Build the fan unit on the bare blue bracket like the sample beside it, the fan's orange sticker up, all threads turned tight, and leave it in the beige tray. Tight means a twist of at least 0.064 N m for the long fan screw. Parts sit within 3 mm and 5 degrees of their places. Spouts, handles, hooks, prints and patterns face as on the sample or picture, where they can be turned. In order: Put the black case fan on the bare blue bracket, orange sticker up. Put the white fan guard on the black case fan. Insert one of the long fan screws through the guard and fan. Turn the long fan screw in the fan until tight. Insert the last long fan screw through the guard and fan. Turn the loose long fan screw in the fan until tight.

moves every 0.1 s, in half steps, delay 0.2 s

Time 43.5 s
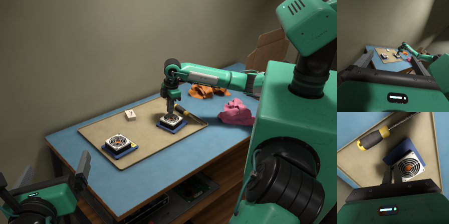C532 R512699567501600499543498410007e603657567 L453607372495507600594466507110e511677309

hold
R503496499
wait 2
R503496499500498500510
R503496499500488500500
R503496499500450500500
R501498498500414500500
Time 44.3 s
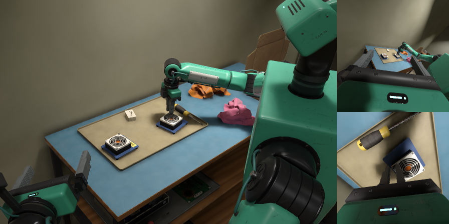C532 R512699567501600499545498411017e603657567 L453607372495507600594466507110e511677309

R501498498500396500500
R503500499499392502500
R503498499497392501500
R503498499497392501500
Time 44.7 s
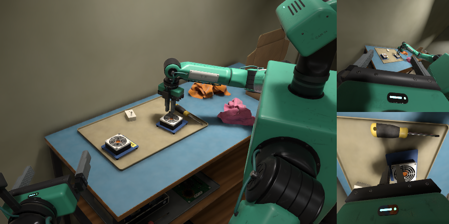C532 R512699567502600499588498453017e603653569 L453607372495507600594466507110e511677309

R502498501500392500500
R502498501499390502500
R503498499499390502500
R503498499499392502500
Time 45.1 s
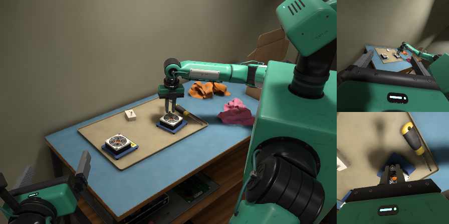C532 R512699567502600499595499531017e604648572 L453607372495507600594466507110e511677309

R501498498500392500500
R503498499500392500500
R503498499497392501500
R503498499497392501500
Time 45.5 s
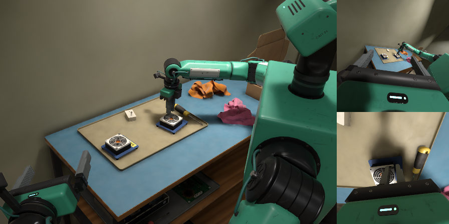C532 R512698567502600499544500590017e604644573 L453607372495507600594466507110e511677309

R501498498499392502500
R501498498499392502500
R502498501499392502500
R502498501500392500500
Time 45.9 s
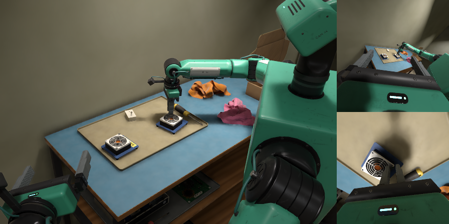C532 R512699567501600499467501594017e604641574 L453607372495507600594466507110e511677309

R503498499500390500500
R501498498497390501500
R501498498497392501500
R503498499500392500500
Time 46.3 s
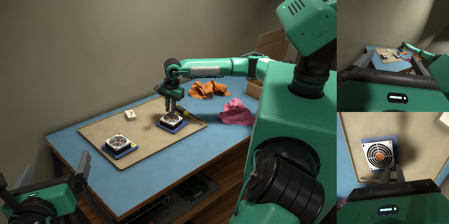C532 R512698567501600499409502542017e604639575 L453607372495507600594466507110e511677309

R503498499500392500500
R502498501499392502500
R503500499499392502500
R503498499500392500500
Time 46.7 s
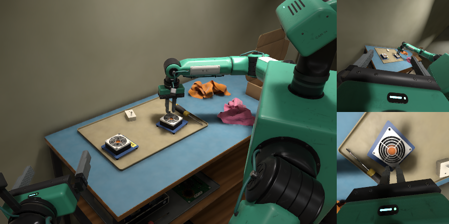C532 R512698567501600499406501465017e604637575 L453607372495507600594466507110e511677309

R501498498498390499500
R501498498497398501500
R501498498499436502500
R503498499500476500500
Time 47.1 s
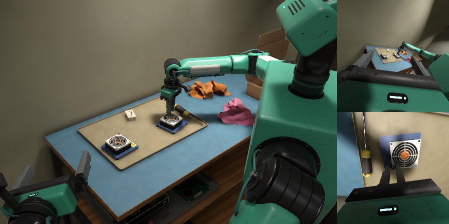C532 R512699567501600499467499406017e604635576 L453607372495507600594466507110e511677309

hold
hold
hold
hold
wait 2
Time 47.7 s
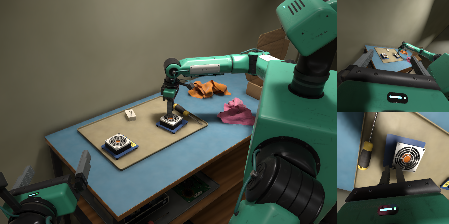C532 R512699567502600499477499403017e604635576 L453607372495507600594466507110e511677309

hold
R498500499
R496502500502500501490
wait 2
R502498501500500500497
R502498501500508500500
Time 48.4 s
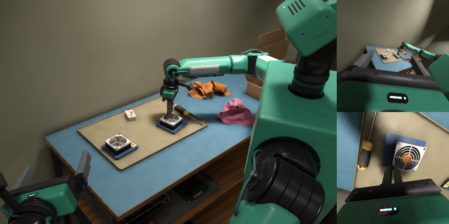C532 R511699567501600499477500403008e603636576 L453607372495507600594466507110e511677309

R500498500500544500500
R500498500500584500500
R503498499500604500500
R503498499502610501500
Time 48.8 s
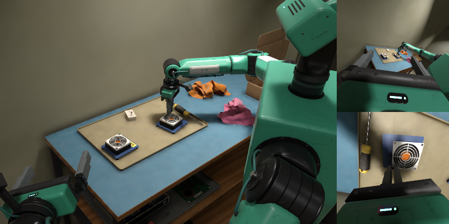C532 R511699567502600499457500410007e603636576 L453607372495507600594466507110e511677309

R503498499503610499500
R503498499501608498500
R501498498500608500500
R501498498500610500500
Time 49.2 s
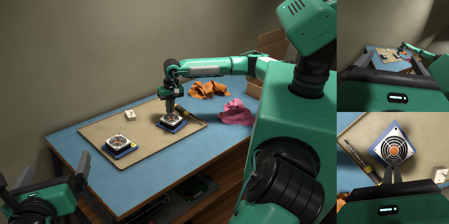C532 R511699567501600499405501468007e604637575 L453607372495507600594466507110e511677309

R501498498501610498500e496520494
R501498498503610499500
R501498498503610499500
R503498499500608500500
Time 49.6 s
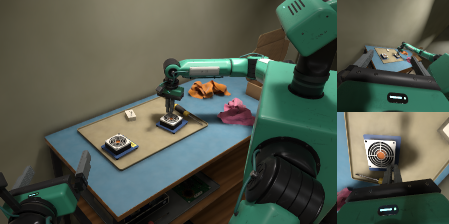C532 R511699567501600499411502546007e604640575 L453607372495507600594466507110e511677309

R503498499500608500500
R503498499501608498500
R501496498503610499500
R501496498503610499500
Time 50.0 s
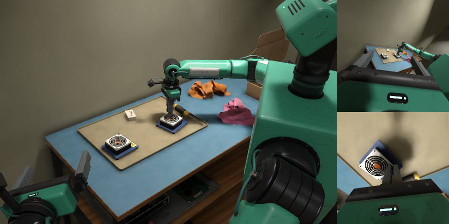C532 R511699567501600499471502596007e604642574 L453607372495507600594466507110e511677309

R501498498502610501500
R501498498500608500500
R503498499500608500500e495522491
R503496499503610499500
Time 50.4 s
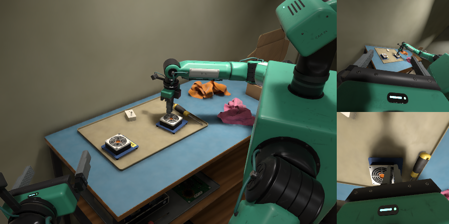C532 R511699567501600499548500587007e604645573 L453607372495507600594466507110e511677309

R501496498503610499500
R501496498500610500500
R500498500500610500500
R503498499501608498500
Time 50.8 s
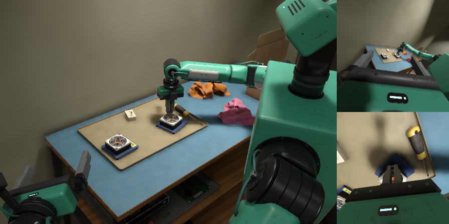C532 R511699567501600499599499516007e604649571 L453607372495507600594466507110e511677309

R501496498501608498500e491530485
R501496498503610499500
R501498498502610501500
R503498499500602500500
